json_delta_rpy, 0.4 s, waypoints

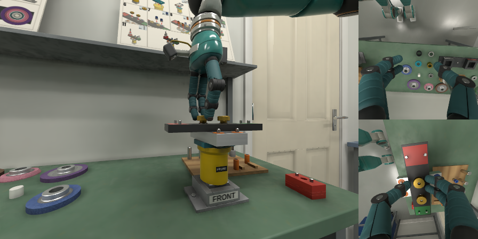R 400 -151 173, 1 1 -100, 99 -13 1, 28, tips 0 -23 146, 12 22 147, -12 22 147. L 320 210 234, 0 -1 -100, 4 100 -1, 64, tips 0 41 145, 12 -40 147, -12 -40 147. Base. Head -18 0. Camera 185 -28 159, 95 -31 0, -31 -95 0

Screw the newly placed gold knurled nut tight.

{"right": {"position": {"x": 0.5, "y": -1.8, "z": -0.5}, "rotation": {"roll": -0.5, "pitch": 0.1, "yaw": 50.9}, "thumb": {"thumb_x": 0.0, "thumb_y": -0.1, "thumb_z": 0.0}, "index": {"index_x": 0.0, "index_y": -0.6, "index_z": 0.0}, "middle": {"middle_x": 0.0, "middle_y": -0.1, "middle_z": 0.0}}, "left": {"position": {"x": 0.2, "y": -0.1, "z": -0.3}, "thumb": {"thumb_x": 0.0, "thumb_y": -0.3, "thumb_z": 0.1}, "index": {"index_x": 0.0, "index_y": 0.5, "index_z": 0.0}, "middle": {"middle_x": 0.0, "middle_y": 0.5, "middle_z": 0.0}}, "base": {"forward": -0.2, "left": 0.2, "turn_left": 0.0}, "head": {"pan": 0.1, "tilt": 0.0}}
